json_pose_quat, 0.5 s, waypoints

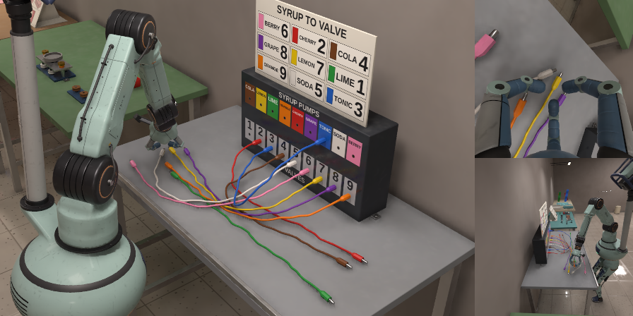R 415 372 67, 30 54 -79, 95 -6 32, 29, tips 0 -23 133, 19 11 133, -20 11 132. Base. Camera -477 -1204 1101, 52 68 -52, 79 -61 0
{"arm": {"position": [0.415, 0.372, 0.067], "rotation": [0.086, -0.656, -0.680, -0.316], "gripper": 0.029, "thumb": [0.000, -0.023, 0.133], "index": [0.019, 0.011, 0.133], "middle": [-0.020, 0.011, 0.132]}, "base": [0.000, 0.000, 0.000]}

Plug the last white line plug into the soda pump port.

{"arm": {"position": [0.399, 0.373, 0.054], "rotation": [0.059, -0.702, -0.654, -0.276]}}
